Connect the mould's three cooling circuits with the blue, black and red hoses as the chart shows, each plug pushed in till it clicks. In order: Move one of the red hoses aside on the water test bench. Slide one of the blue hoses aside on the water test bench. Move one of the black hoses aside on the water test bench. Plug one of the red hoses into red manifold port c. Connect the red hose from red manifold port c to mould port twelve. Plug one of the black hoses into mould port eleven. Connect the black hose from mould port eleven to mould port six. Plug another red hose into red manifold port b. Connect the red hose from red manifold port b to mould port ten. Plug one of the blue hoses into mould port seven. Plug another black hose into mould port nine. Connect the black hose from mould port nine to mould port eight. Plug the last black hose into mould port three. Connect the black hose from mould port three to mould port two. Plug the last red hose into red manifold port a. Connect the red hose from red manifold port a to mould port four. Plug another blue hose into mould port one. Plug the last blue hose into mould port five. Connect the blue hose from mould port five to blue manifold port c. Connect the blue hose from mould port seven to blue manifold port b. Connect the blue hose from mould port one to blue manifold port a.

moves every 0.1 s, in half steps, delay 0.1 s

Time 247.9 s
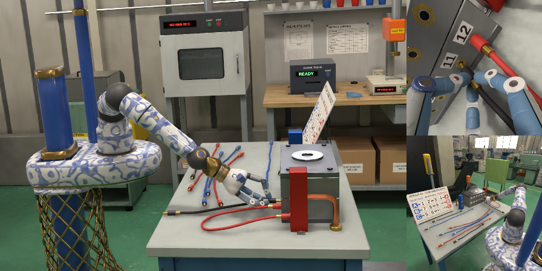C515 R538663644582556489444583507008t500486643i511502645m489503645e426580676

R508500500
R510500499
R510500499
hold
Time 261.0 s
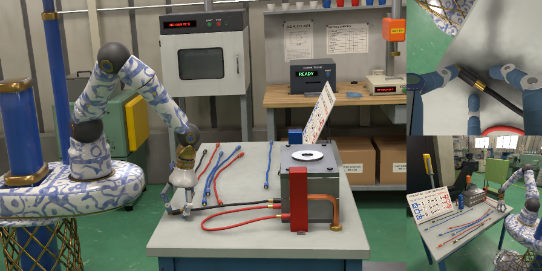C515 R470670649483599501598517495048t500467646i528516646m472516646e431544638

Rt500502500
Rt500503500m500501501
hold
hold
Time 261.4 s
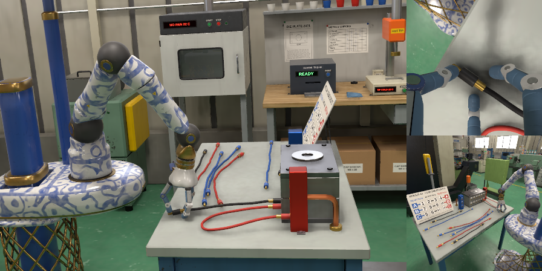C515 R470670649483599501598517495048t500468646i528516646m472516646e431544638

Rm500502501
Rt500502500
Rt500501500i498499500m502500500
R500504500501500504500t500500501i493496500m507496500
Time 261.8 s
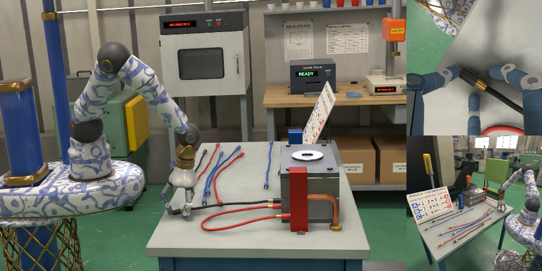C515 R470670649483599501598517495047t500468647i528516646m473516646e431544638

R501504501500500508500t500499500i490494500m510494500
R501504501500500508500i490494500m510494500
R501504501501500510500t500500499i490495500m510495500
R501504499501500510500i490495500m510495500
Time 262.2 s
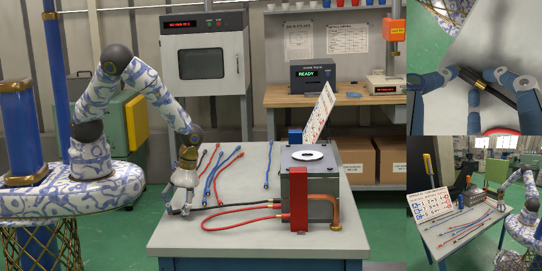C515 R470670649477597501597523495032t500467647i517509646m483509646e434547638

R501502499500500508500t500504499i498500499m502500499
R501502501500500508500t500508498i496498497m504498497
R501502501501498510500t500512497i493497495m507496495
R503500500500498508500t500510498i493495496
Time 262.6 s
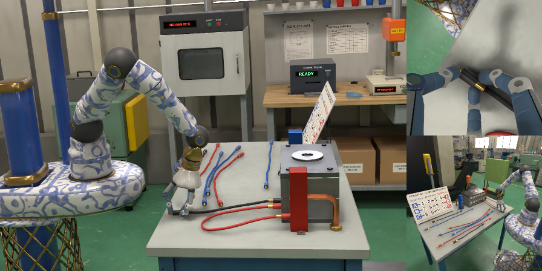C515 R470670649470596502595530495023t500471646i513508645m487508645e437549637

R503500500500500508500t500508498
R503500500500500511500
R504498499501500516500
R504496499501500521500
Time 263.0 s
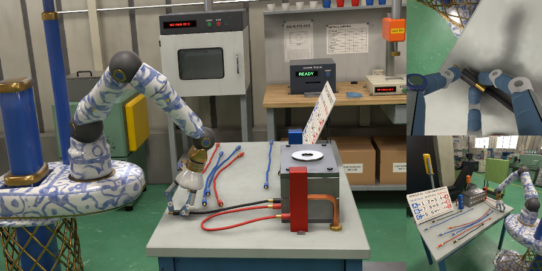C515 R471670649462592502592538496022t500471646i513507645m488507645e441552637

R504496499500500527500
R506498500502500531500
R506500500503500533500
R506500500501500534500t500502499i494499497
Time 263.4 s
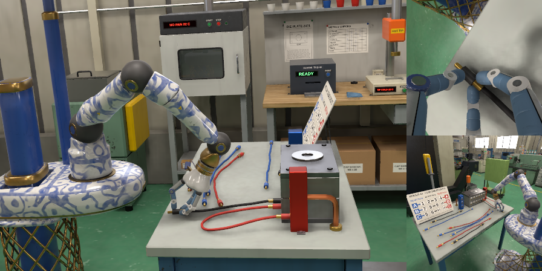C515 R471669649443582503582557496015t500478644i512504644m488504644e449562637

R506500500500500533500
R506502500500500527500e534550504
hold
hold
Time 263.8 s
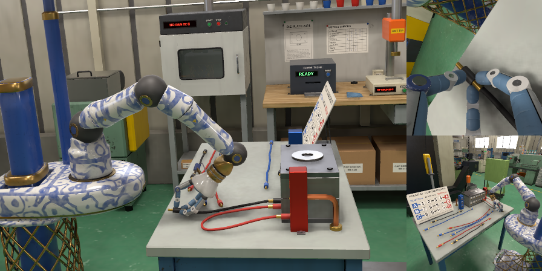C515 R472669649429570504570572497015t500479644i512504644m488504644e456571638

R499500501500500500500
R500500500
hold
hold
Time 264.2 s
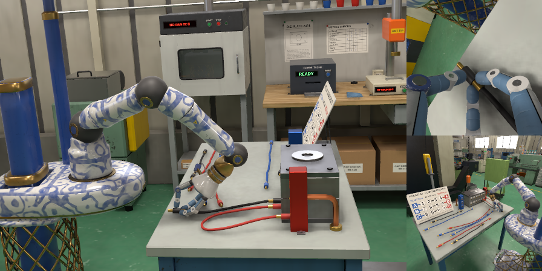C515 R472669649429570504570572497014t500479644i512504644m488504644e456571638

R500498500500500506500
R503498500501500513500
R506498500501500521500
R503496500500500527500
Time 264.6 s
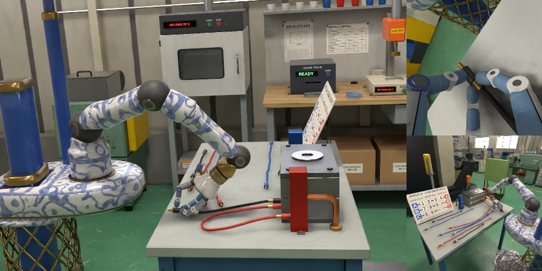C515 R472669649422563504563578497014t500479644i512504644m488504644e460576639

R503496500500500530500
R503496500502500528500
R503496500502500523500
R503498500499498517500
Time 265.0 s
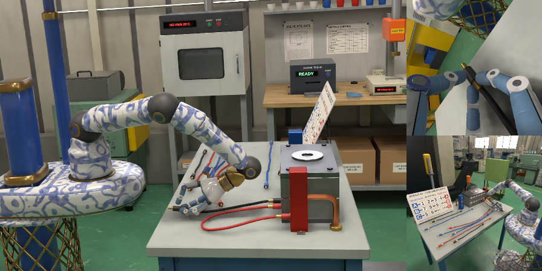C515 R472667649412546505546589498014t500479644i512504644m488504644e465586643

R501500501498498510500
hold
hold
hold
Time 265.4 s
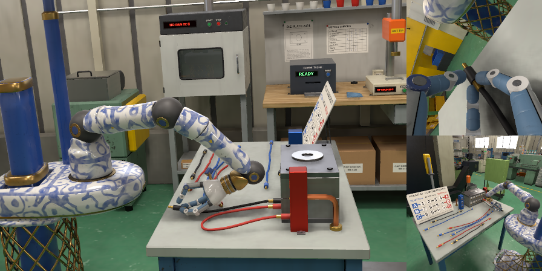C515 R472667649410542504542591498014t500479644i512504644m488504644e466589644

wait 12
Rt500499501i496500499m504500498
Rt500496502i503505501m497504501
Rt500491502i512510502m488509502
Rt500490502i515511502m485511502
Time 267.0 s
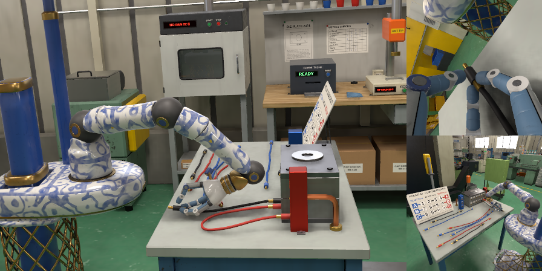C515 R472667649410542504542591498018t500477645i513506644m487506644e466589644

hold
Ri508504501m492505501
hold
hold
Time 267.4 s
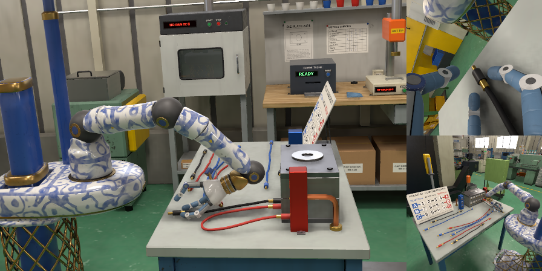C515 R472667649410542504542591498046t500468646i527515646m473515646e466589644

hold
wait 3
R500490500
R499470499501500499500
R499462499500500492500
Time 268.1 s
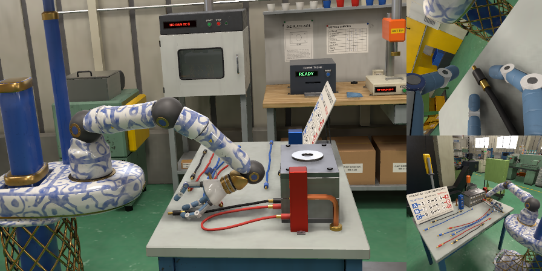C515 R472666649410543504542590498047t500468646i528516646m473516647e466586644

R497472497499500482500
R497484497498500472500e465438480
R497492494499502466500
R497494494499502463500
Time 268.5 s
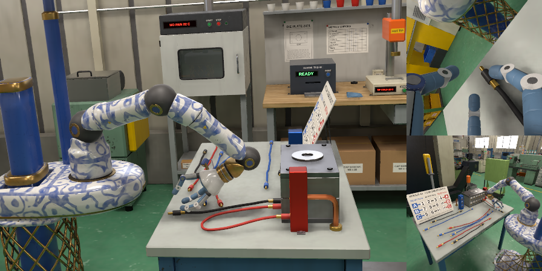C515 R472661649418557504557582497048t500468646i528516646m472516647e459573640

R496496496499500463500
R496496496499500463500
R496496493499500463500
R495494494499500463500
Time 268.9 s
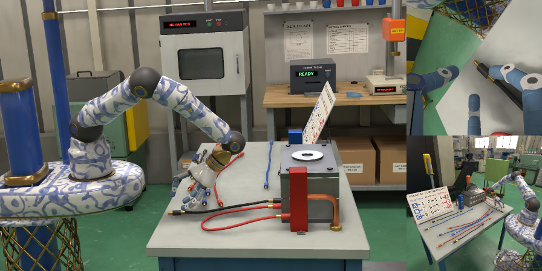C515 R472661647437577503577564496048t500468646i528516646m472516647e448559638

R494494497500500465500
R496496496502500463500
R495498494499502463500
R496496496499502466500e440456503
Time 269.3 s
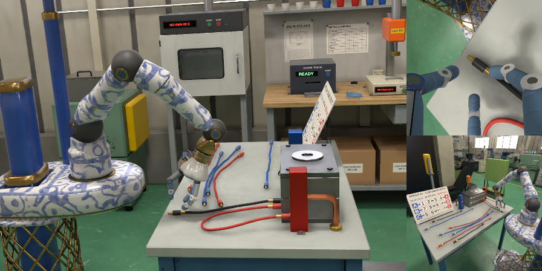C515 R472661646460592502592540496048t500468646i528516646m472516647e436546639

R496496496500500470500
R496498496500500476500
R499498499501500483500
R500498500502500490500
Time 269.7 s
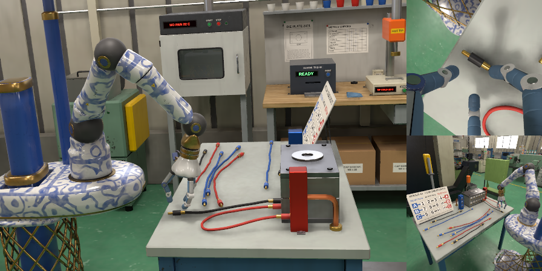C515 R471660645480598501598520495048t500468646i528516646m472516647e427540640

hold
hold
hold
hold
R497512508499498499500
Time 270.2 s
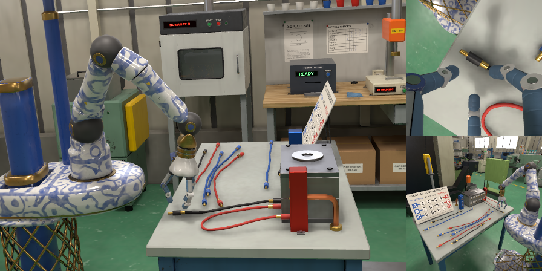C515 R471660645482598502598518495048t500468646i528516646m472516647e426540640

R495524515497496500500
R496530517499494501500
R497532514
R497524508499498499500
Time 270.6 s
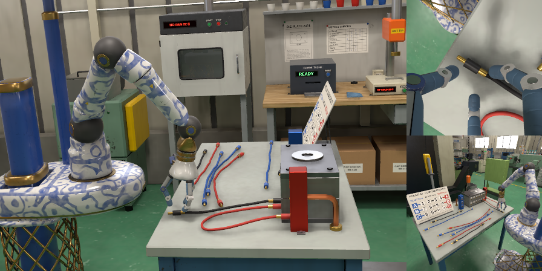C515 R471665648482598500598518498048t500468646i528516646m472516647e430542640

R500516503
R500508500
hold
hold
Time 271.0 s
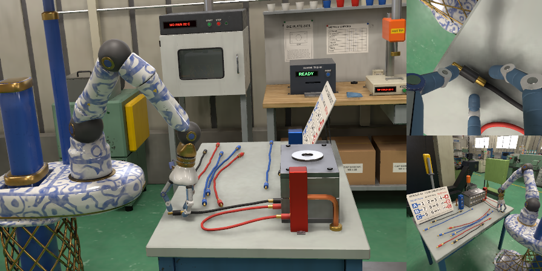C515 R470669649483599500599517498048t500468646i528516646m472516647e432543640

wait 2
R500502500
R499508501
R500510503
R500508503
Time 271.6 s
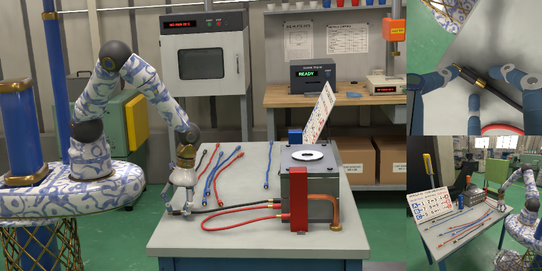C515 R470670649483599499598517498048t500467646i528516646m472516647e432544640

R500506500t500501500
hold
Rt500502500i500501501
hold
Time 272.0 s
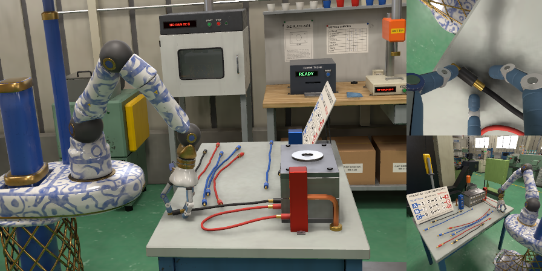C515 R470670649483599499599517499048t500467647i528515646m472516646e433544640

R500506500
Rt500503500
hold
hold
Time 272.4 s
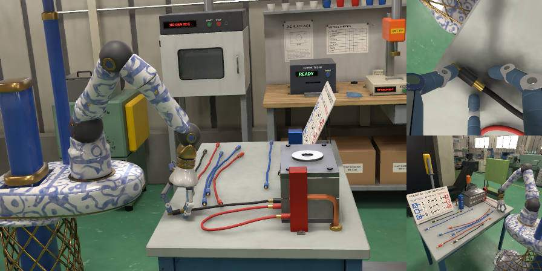C515 R470670649483599500599517499048t500467647i527515646m472516646e433544640

Rt500503500i501502501
hold
hold
R501504499501500504500t500501499i496498500m505498500
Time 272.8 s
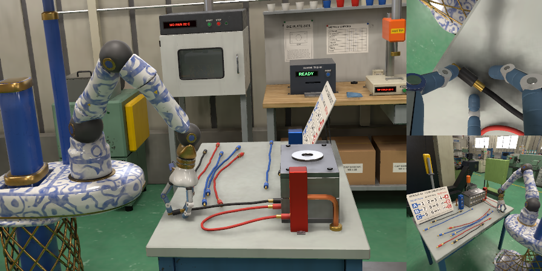C515 R470670649483599500599517499048t500467647i527516646m472516646e433544640

R501504499501500507500i491495500m509495500
R501506499500500508500i490494500m510494500
R500504500500502508500t500501500i490495500m510494500
R503504500500502508500t500499500i490495500m510495500
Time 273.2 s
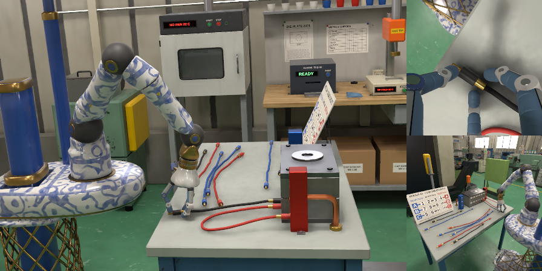C515 R470670649477597500597523498034t500467646i518510646m482510646e435546639

R500504500500500508500t500500501i495497500m505497500
R500502500500500508500t500504499i498499498m502499498
R500502500501500510500t500511498i494497496m506497496
R501502499501500510500t500512497i492496495m508496495
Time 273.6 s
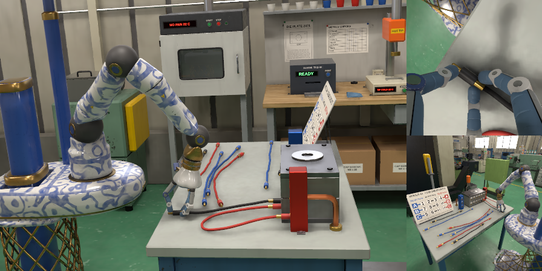C515 R470670649471596501596529498024t500469646i513507645m487507645e437548639

R503500500500500508500t500509497
R503500500501500510500
R503498500501500516500t500508498
R504496499501500521500i493495497
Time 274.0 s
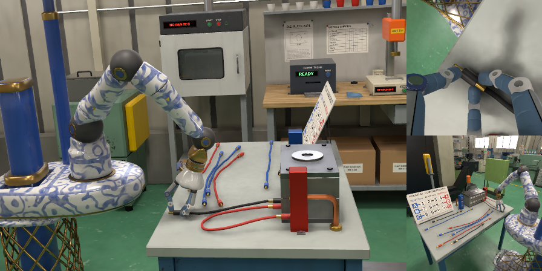C515 R471670649462593501593538498020t500473645i512507644m488506644e441552638

R506498500500500527500
R507498499499500531500t500503499
R507498499500500533500
R506500500500500533500
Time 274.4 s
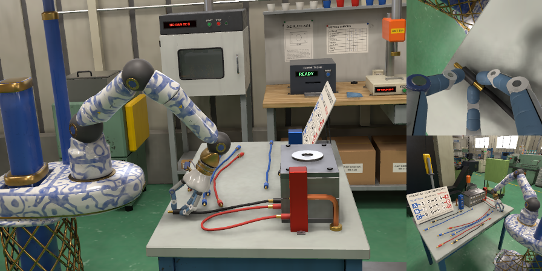C515 R471669649443582502582557499017t500476645i512505645m489505644e450561639

R506502500499500534500
R506502500499500534500e545564508
R506500500500500533500t500503500i493498498m507498498
R504500502500500527500
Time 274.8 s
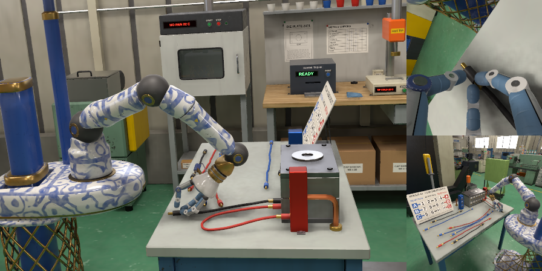C515 R472669649424565502565576498012t500480644i510504644m490504643e459574641

Ri493498497
hold
R500500500500500500500
R500500500
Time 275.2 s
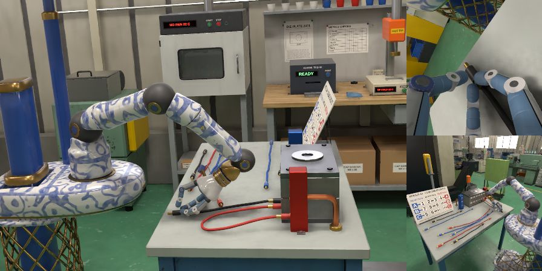C515 R472669649421561502561580498010t500482644i510503644m490503644e462577642

hold
hold
hold
hold
hold
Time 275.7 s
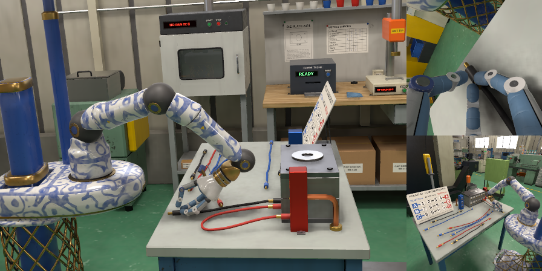C515 R472669649421561502561580498010t500482644i510503644m490503644e462577642

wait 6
Rt500499500i494500497m506499497
Rt500495501i501504500m499503500
Rt500490502i512510502m488509502
Rt500488503i518513503m482512503
Ri517511502m483511502
